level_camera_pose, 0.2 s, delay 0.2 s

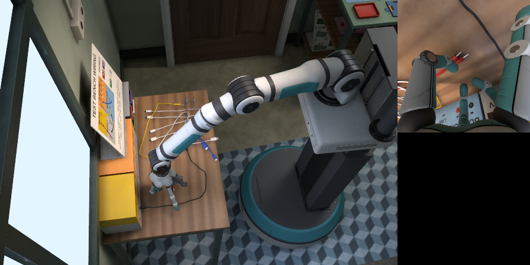R -149 1536 625, 1 100 0, -99 1 -15, 37, tips 0 -29 133, 113 -37 129, 15 20 133, -14 20 133, -111 -36 131. Base. Camera 2360, 0 87 50, 100 0 0
R463884406501600500401501485037t500500500i500500500m500500500r500500500l500500500 B500500500

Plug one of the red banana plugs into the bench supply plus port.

R463885406500600500401500485035t500504499i500501500l498500498
